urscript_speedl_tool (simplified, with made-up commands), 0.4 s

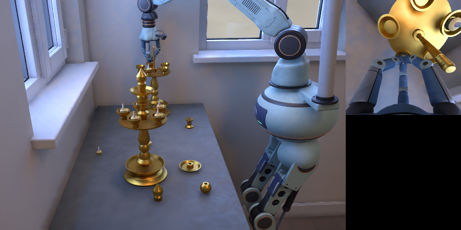R -108 394 1615, 1 100 2, -94 2 -34, 2, tips 0 -9 147, 8 4 147, -8 4 147. Base. Camera 648, 0 39 92, 100 1 0

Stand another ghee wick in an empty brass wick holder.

speedl(in_tool([0.000, 0.000, -0.002, 0.00, 0.00, 0.00]), a=5)
rq_move(233)
set_thumb([0.000, -0.024, 0.006])
set_index([0.024, 0.015, 0.006])
set_middle([-0.024, 0.015, 0.007])
set_base([0.000, 0.000, 0.000])
